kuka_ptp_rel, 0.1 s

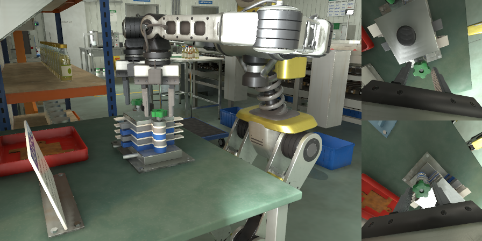R joints 98 26 -94 97 -83 89 -164, 441 -70 138, 1 1 -100, -81 58 0, 52. L joints 94 28 -89 96 94 -92 122, 447 86 138, 0 0 -100, -81 59 0, 52. Torso joints 380. Base. Camera 779 773 328, -48 -83 -27, -86 50 -1

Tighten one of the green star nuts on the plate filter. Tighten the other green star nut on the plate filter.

R: PTP_REL {A1 -0.01, A2 0.03, A3 -0.02, A4 0.07, A5 -0.02, A6 -0.03, A7 0.04}
L: PTP_REL {A1 0.03, A2 0.01, A3 0.01, A4 0.07, A5 -0.03, A6 -0.02, A7 0.22}
